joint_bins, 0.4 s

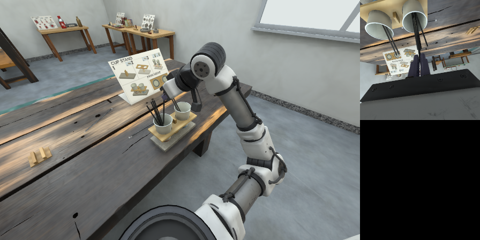R joints 69 74 -40 125 93 -97 14, 666 -55 294, 57 41 -72, -58 81 0, 5. Torso joints 546. Base. Camera 251 -18 562, 71 -15 -68, -21 -98 0

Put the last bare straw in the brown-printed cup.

120 130 93 122 114 121 130 0 128 128 128 128
